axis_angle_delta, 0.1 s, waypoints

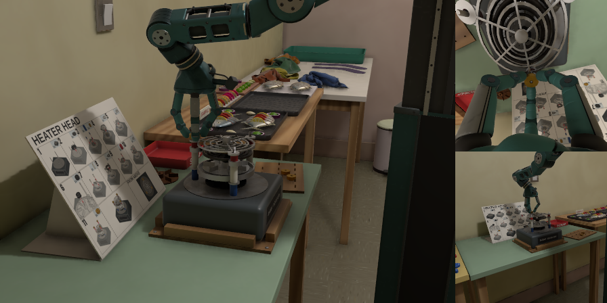R 238 -473 205, 0 1 -100, 90 -43 0, 23, tips 0 -19 151, 16 9 152, -19 11 153. Base. Camera 1165 191 517, -81 -51 -30, -53 85 1

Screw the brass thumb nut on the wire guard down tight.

position: 0.1 -0.1 0.0; rotation: 0.02 0.00 1.00 0.4; gripper: 3.5; thumb: 0.0 -0.6 0.0; index: 0.6 0.3 0.0; middle: -0.3 0.2 -0.1
base: 0.0 0.0 0.0
